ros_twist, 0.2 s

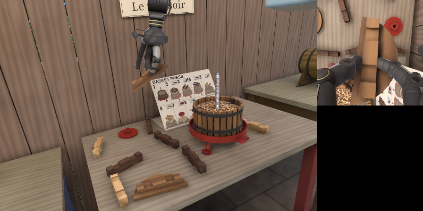R 679 -137 368, 15 18 -97, 83 -55 2, 23, tips 0 -26 176, 30 94 176, 0 20 176, -30 95 176. Camera 120 602 525, 55 -76 -34, -83 -56 -9

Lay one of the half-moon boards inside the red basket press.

twist: {linear: {x: -0.078, y: -0.125, z: -0.009}, angular: {x: -0.67, y: 0.44, z: -0.01}}
gripper: {position: 0.008}
thumb: {thumb_x: 0.000, thumb_y: 0.005, thumb_z: -0.005}
index: {index_x: 0.000, index_y: 0.000, index_z: 0.000}
middle: {middle_x: 0.000, middle_y: 0.000, middle_z: 0.005}
ring: {ring_x: 0.000, ring_y: 0.000, ring_z: 0.000}
